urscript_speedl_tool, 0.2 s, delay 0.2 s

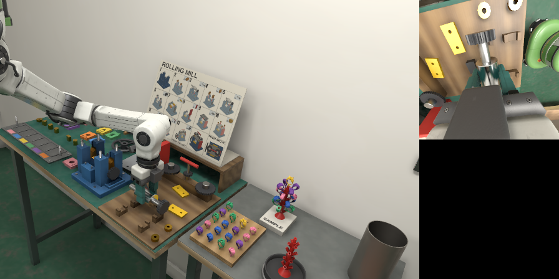R -123 668 856, 0 100 0, -61 0 -79, 42. Base. Camera 741, 6 46 89, 99 -12 0

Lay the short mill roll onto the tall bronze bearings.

speedl(in_tool([-0.198, -0.014, -0.136, 0.00, 0.00, 0.00]), a=5)
rq_move(167)
set_base([0.000, 0.000, 0.00])
